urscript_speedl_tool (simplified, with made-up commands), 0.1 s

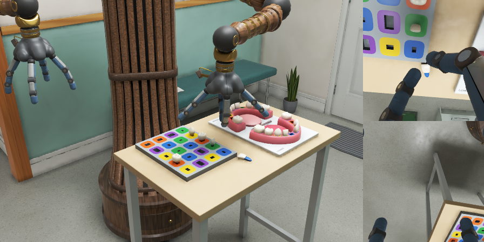R -504 458 1247, 0 100 0, 99 0 13, 195, tips 0 -110 179, 109 0 179, 0 109 179, -109 0 179. L 135 561 1175, 0 100 0, -4 0 100, 18, tips 0 19 179, 146 0 157, 0 -19 179, -146 0 157. Base. Camera 689, -1 43 90, 100 2 0

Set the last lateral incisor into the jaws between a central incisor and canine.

right: speedl(in_tool([0.000, 0.000, 0.000, 0.00, 0.00, 0.00]), a=5)
right: rq_move(0)
right: set_thumb([0.000, 0.000, 0.000])
right: set_index([0.000, 0.000, 0.000])
right: set_middle([0.000, 0.000, 0.000])
right: set_ring([0.000, 0.000, 0.000])
left: speedl(in_tool([0.053, 0.025, 0.023, 0.00, -0.02, -0.71]), a=5)
left: rq_move(231)
left: set_thumb([0.000, 0.000, 0.000])
left: set_index([0.000, 0.000, 0.000])
left: set_middle([0.000, 0.000, 0.000])
left: set_ring([0.000, 0.000, 0.000])
set_base([0.000, 0.000, 0.00])
